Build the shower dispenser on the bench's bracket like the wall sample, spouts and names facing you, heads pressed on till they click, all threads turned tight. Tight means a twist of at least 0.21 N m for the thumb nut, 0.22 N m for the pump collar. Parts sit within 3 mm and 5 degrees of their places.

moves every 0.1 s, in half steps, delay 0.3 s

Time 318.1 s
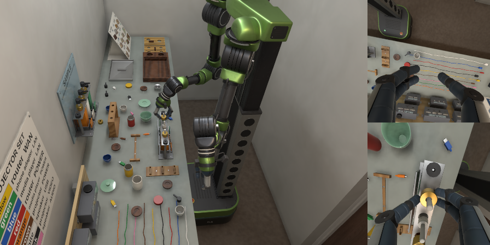C544 R486784551505600502597495525025t500477645i512519646m488520646e560738615 L530721393500600500520500402036t500527645i512474647m488474647e549731462

R501498503501634503500t500520492i500485494m500484494
R502498501502628501500t500522490i500483493m500482493
R501498503502594501500t500524489i500481492m500480492
R501498503502556501500
Rt500524489
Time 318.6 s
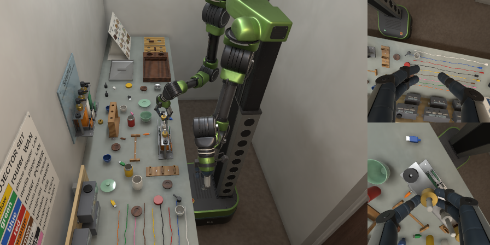C544 R486785551504600497580495441024t500478644i512519646m488519646e552739607 L530721393500600500520500402036t500527645i512474647m488474647e549731462

hold
hold
hold
R501496503t500519493i500485495m500484495
R501496503500492500500t500507498i500495498m500495498
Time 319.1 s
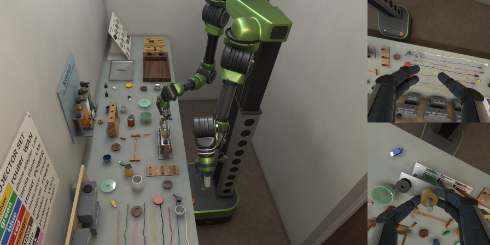C544 R486785551502600496557496418023t500479644i512519646m488519646e550739604 L530721393500600500520500402036t500527645i512474647m488474647e549731462

R501496503500456500500t500499500i500501500m500501500
R501496503500416500500t500498500i500502500m500502500
R501498503500384500500t500497500i500503500m500503500
R501498503500370500500
R502498501499364502500m500502500
R500498500499362502500i500503500m500503500
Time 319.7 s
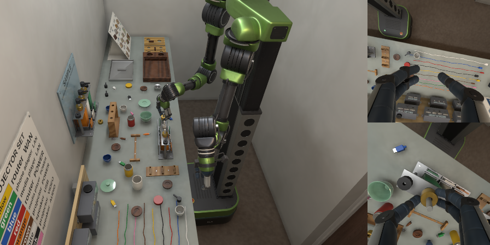C544 R485784551504600497576495435029t500476645i512522646m488521646e553739608 L530721393500600500520500402036t500527645i512474647m488474647e549731462

R500498500499360502500t500499500m500503500
R500498500498368504500t500502501i500497501m500496501
R500498500496404503500t500503501i500496501m500496501
R501498503496454503500m500495500
R501498503496520503500t500505500i500496500m500496500
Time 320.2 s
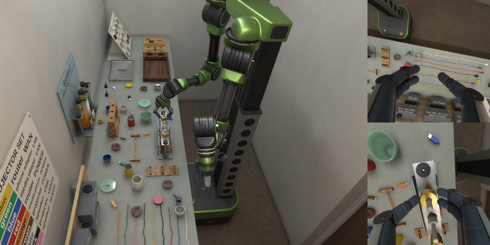C544 R486784551506600502597494522034t500474645i512525646m488525646e560738615 L530721393500600500520500402036t500527645i512474647m488474647e549731462

R503500504499578502500t500511496i500492497m500491497
R503500504499616502500t500521491i500484494m500483494
R501500503499636502500t500524489i500481493m500480492
R501500503499644502500t500522490i500484494m500482493
R501498503501646503500t500521491
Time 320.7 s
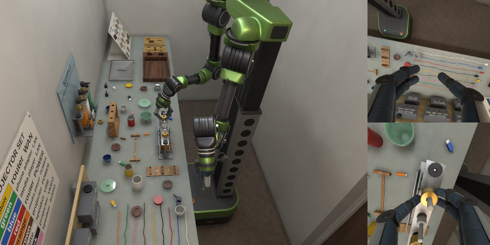C544 R486784551505600502596495529026t500477645i512520646m488520647e560738615 L530721393500600500520500402036t500527645i512474647m488474647e549731462

R501498503502648501500
R502498501502640501500t500516494i500488496m500487495
R501498503502602501500t500506499i500496499m500495499
R499496502502552501500t500499500i500501500m500501500
R501496503503482499500t500498500i500502500m500502500
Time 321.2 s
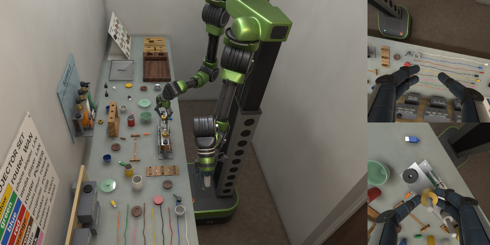C544 R486785551504600496578495438024t500478644i512520646m488519646e552739607 L530721393500600500520500402036t500527645i512474647m488474647e549731462

R501498503503424499500t500497500i500503500m500503500
R503498504502384501500t500497500i500503500m500503500
R501498503500364500500
R501498503499358502500t500499500i500503500m500504500
R499498502499356502500i500503500
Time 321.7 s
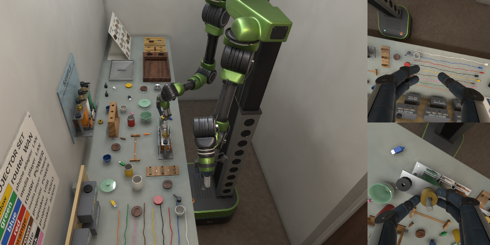C544 R485785551504600497573495431031t500475645i512523646m488522647e552739607 L530721393500600500520500402036t500527645i512474647m488474647e549731462

R500498500499354502500t500499500
R500498500498362504500t500503501i500496500m500495500
R500498500495400504500
R501498503495450504500t500504500m500495500
R501498503496520503500t500501500i500496500m500495500
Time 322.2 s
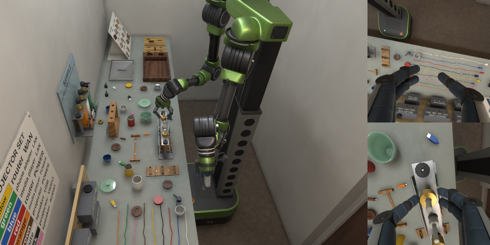C544 R486785551506600503595493530035t500473645i512526646m488526647e560738615 L530721393500600500520500402036t500527645i512474647m488474647e549731462

R503500504500576500500t500507498i500497499m500495499
R503500504500616500500t500518493i500488496m500487495
R501500503499636502500t500528487i500481492m500480491
R501498503501644503500m500481492
R501498503501648503500i500482493
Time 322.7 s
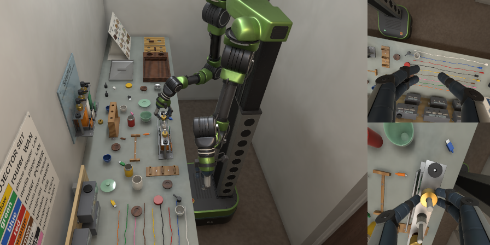C544 R486785551505600502596495529027t500476645i512520646m488520647e560738615 L530721393500600500520500402036t500527645i512474647m488474647e549731462

R501496503501648503500t500526488i500481493m500480492
R501496503502640501500t500520492i500485495m500485495
R501496503502602501500t500507498i500495499m500495499
R499496502502552501500t500499500i500501500m500501500
R499496502502482501500t500498500i500502500m500502500
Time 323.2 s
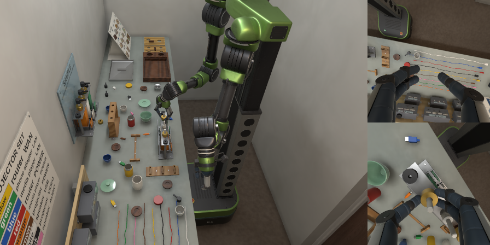C544 R486785551504600496578495438023t500479644i512519645m488519646e552739607 L530721393500600500520500402036t500527645i512474647m488474647e549731462

R501498503503424499500t500497500i500503500m500503500
R503498504501384498500
R501498503500364500500i500502500
R501498503499356502500
R502498501499354502500m500502500
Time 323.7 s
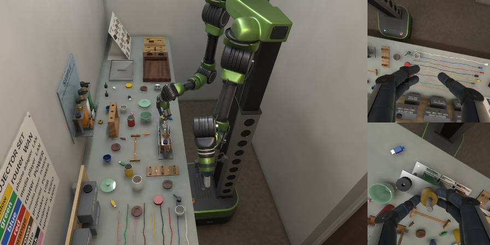C544 R485785551504600497572495431030t500475645i512522646m488522646e552739607 L530721393500600500520500402036t500527645i512474647m488474647e549731462

R500498500498354504500i500501500m500503500
R500498500498362504500t500498501i500497501m500496500
R497498501495400504500
R499498502496452503500i500496500
R501498503496520503500t500504499
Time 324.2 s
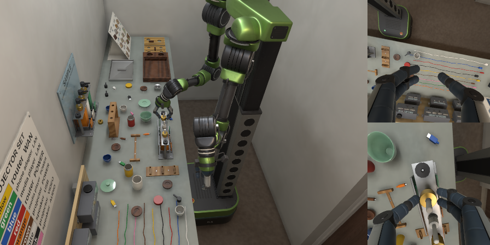C544 R486785551506600502598494521034t500474645i512524646m488525647e560738615 L530721393500600500520500402036t500527645i512474647m488474647e549731462

R503500504499578502500t500515496i500490497m500491497
R503500504500616500500t500526490i500482493m500482493
R501500503499636502500t500531485i500477490m500475489
R501498503501644503500t500528487m500477490
R502498501501646503500m500476490
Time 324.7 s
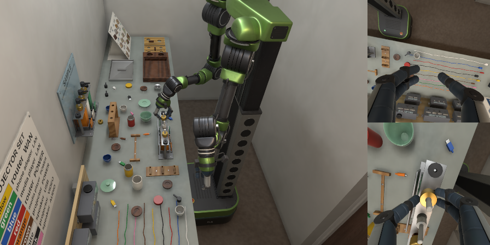C544 R486785551505600502596495529026t500477645i512519646m488519646e560738615 L530721393500600500520500402036t500527645i512474647m488474647e549731462

R502498501501646503500i500478491
R499498502501640503500m500477490
R499498502502602501500
R499498502502560501500
hold
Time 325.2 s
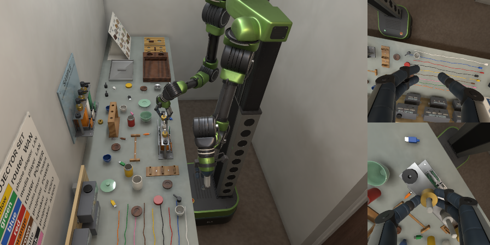C544 R486785551504600496578495438024t500478644i512518646m488519646e552739607 L530721393500600500520500402036t500527645i512474647m488474647e549731462

Rt500526489i500481493m500475490
Ri500482493
R497498501
Rt500519493i500487495m500480493
Rt500507498i500495498m500493498
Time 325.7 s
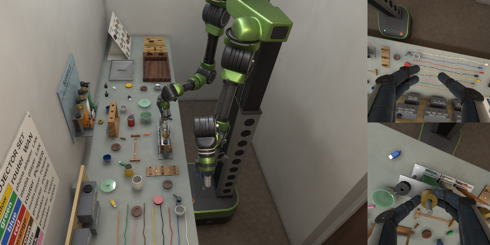C544 R486785551502600496552496415023t500478644i512516645m488520646e549739604 L530721393500600500520500402036t500527645i512474647m488474647e549731462

R497498501500492500500t500499500i500501500m500501500
R497498501500456500500t500498500i500502500m500502500
R497498501500414500500t500497500i500502500m500502500
R497498501498380499500t500497500i500502500m500502500
R500498500500364500500
R501498503499358502500
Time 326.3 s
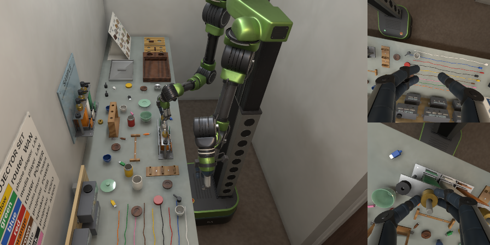C544 R486785551503600497566496425029t500475644i512520646m488523647e551739606 L530721393500600500520500402036t500527645i512474647m488474647e549731462

R502498501498364504500t500501501i500498500m500495500
R501498503498400504500t500502501i500501500
Rt500502501m500495500
Rt500504501
R502500501497496501500t500510497i500492498m500492497
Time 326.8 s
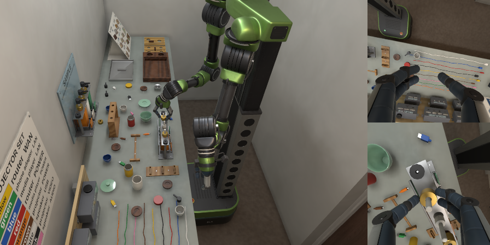C544 R486785551505600501600495504030t500474645i512521646m488521647e559738614 L530721393500600500520500402036t500527645i512474647m488474647e549731462

R504500502497518501500t500518493i500484495m500485494
R504500502500538500500t500520491i500482494m500482493
R503498504500550500500t500518493i500484495m500484494
R503498504500552500500t500518493i500483495m500483494
R501498503500550500500t500519492i500483494m500482493
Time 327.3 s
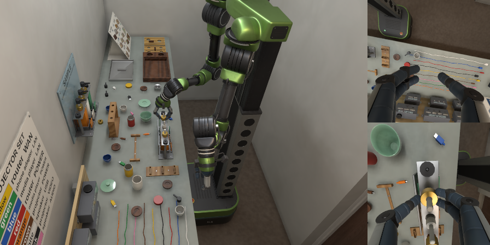C544 R485785551504600500599496509025t500478644i512520646m488519646e559738615 L530721393500600500520500402036t500527645i512474647m488474647e549731462

R502498501500550500500t500521491i500482493m500479492
R502498501500570500500t500523490i500482493m500478491
R502498501500588500500t500524489i500482493m500477491
R502498501499576502500
Rt500523490i500486494
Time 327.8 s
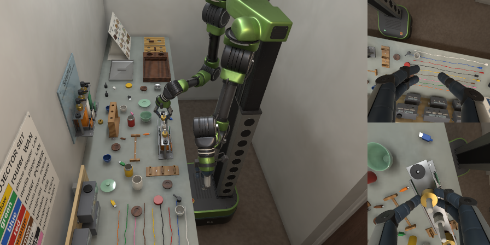C544 R486785551505600499597495476024t500478644i512517646m488520646e556738612 L530721393500600500520500402036t500527645i512474647m488474647e549731462

Rt500522491i500489496m500475490
R496498495500510500500t500521492i500491496
hold
Rt500520492m500475490
Rt500515495i500494498m500481494
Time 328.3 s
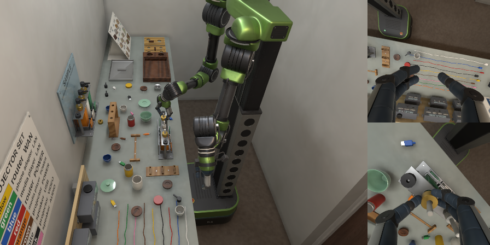C544 R486785552503600497582496443021t500479644i512513645m488522647e554739609 L530721394500600500520500402036t500527645i512474647m488474647e549731462

Rt500505498i500498499m500493498
Rt500499500i500501500m500501500
Rt500498500i500502500m500502500
Rt500497500i500503500m500502500
Rt500496500i500504500m500503500
Rt500493501i500512501m500505500
Rt500496501i500514501m500504499
Ri500512500
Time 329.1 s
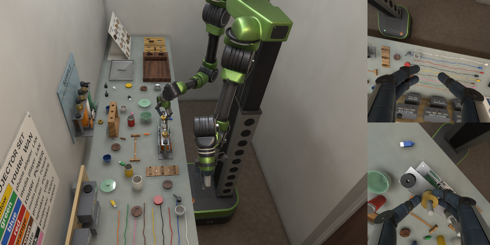C544 R486785552504600498581496441028t500476644i512517645m488525647e553739608 L530721394500600500520500402036t500527645i512474647m488474647e549731462

Rt500499501i500505501
R504498505500496500500i500500501
R504492505500476500500i500498500
R504486502500452500500i500498500
R502480501500434500500
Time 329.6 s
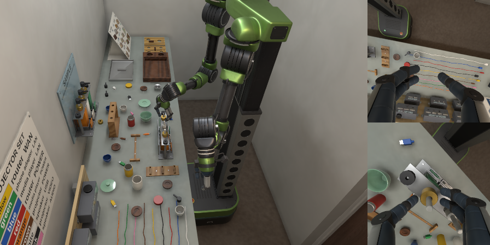C544 R485785551504600497581496441043t500470645i512531647m488529646e553739608 L530721393500600500520500402036t500527645i512474647m488474647e549731462

R502476501499428502500
R501458503499446502500
R501442503499470502500
R494430503497502505500
R484428505495528509500
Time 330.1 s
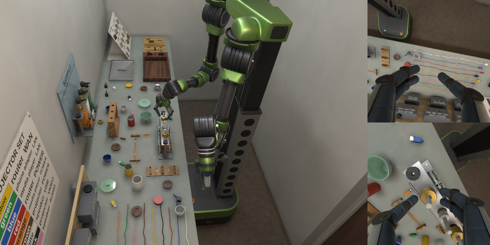C544 R486782551505600499596495472042t500470645i512529647m488529646e556738612 L530721393500600500520500402036t500527645i512474647m488474647e549731462

R468438508492552514500
R454452510489568517500t500497500i500503500m500503500
R442468512485580519500
R434480513481584519500
R430492512479586518500
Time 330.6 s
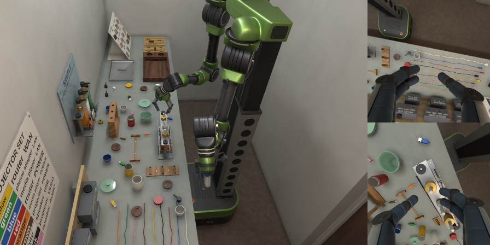C544 R481769552498600495591500459043t500470645i512529647m488530646e554739609 L530721393500600500520500402036t500527645i512474647m488474647e549731462

R430500512474584518500
R429506510473584517500
R431510511469584515500
R432514509467582514500
R434518510463582514500
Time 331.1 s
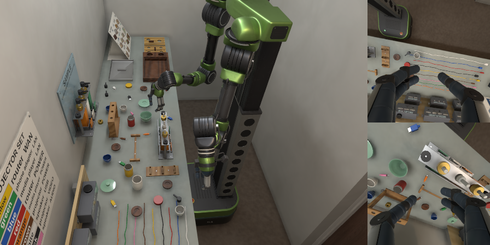C544 R469767553482598487559500419047t500467645i512532647m488532646e548739603 L530721393500600500520500402036t500527645i512474647m488474647e549731462

R434522510461580513500
R436522509459580510500
R437522507455578508500
R440520506454578505500
R442516507452578501500
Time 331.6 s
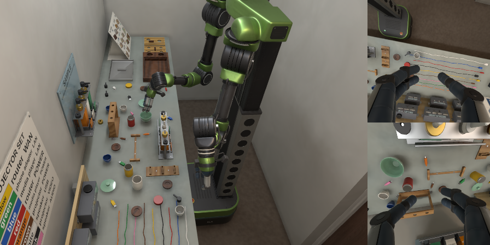C544 R453771554462590479503478402048t500467645i512532647m488532646e542738599 L530721393500600500520500402036t500527645i512474647m488474647e549731462

R444512507451576499500
R448506508451576494500
R449500507450574492500
R452494509449574489500
R453490507448574486500
